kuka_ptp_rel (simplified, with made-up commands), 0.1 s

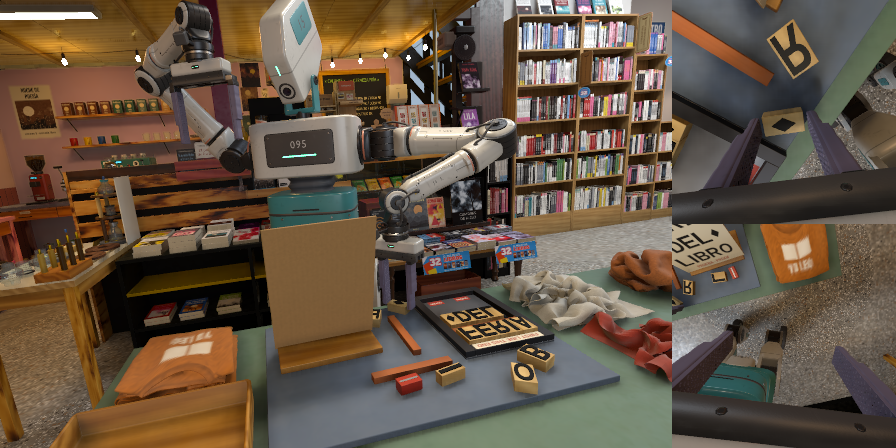R joints 155 34 -114 99 -37 100 -122, 338 -156 483, 0 0 -100, 0 -100 0, 128. L joints 87 67 -121 134 65 -68 44, 286 266 39, 0 0 -100, -47 -89 0, 59. Torso joints 393. Base. Camera 1127 297 423, -96 -20 -20, -19 98 -8

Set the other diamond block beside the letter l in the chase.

L: PTP_REL {A1 -0.02, A2 -0.04, A3 0.06, A4 -0.04, A5 0.07, A6 -0.03, A7 0.18}
L: GRIP(45.8)
